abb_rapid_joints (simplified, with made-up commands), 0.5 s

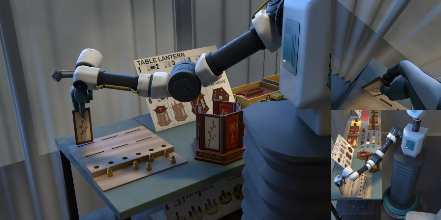R joints 50 14 48 -20 -75 53, 627 -458 148, 0 0 -100, 49 -87 0, 2, tips 15 38 125, 23 56 125, 7 55 125, -10 40 62, -21 39 56. Torso joints 442. Base. Camera 356 778 611, -2 -93 -36, -100 4 -5
MoveAbsJ [49.8,14.2,47.9,-20.1,-74.8,52.7], v10, fine, tool0;
g_MoveTo 1.6;
Set_thumb [15.3,38.4,124.7];
Set_index [23.4,55.6,125.4];
Set_middle [6.6,54.6,125.2];
Set_ring [-9.6,40.2,62.0];
Set_little [-20.9,39.2,56.3];
Set_torso [442.4];
Set_base [0.0,0.0,0.0];

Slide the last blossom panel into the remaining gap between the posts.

MoveAbsJ [50.9,14.4,49.7,-19.7,-77.5,51.3], v50, fine, tool0;
g_MoveTo 0.0;
Set_thumb [15.8,44.8,123.2];
Set_index [22.9,52.9,124.5];
Set_middle [6.3,51.6,123.9];
Set_ring [-9.7,40.3,61.8];
Set_little [-20.5,40.1,55.4];
Set_base [-0.1,0.1,0.0];
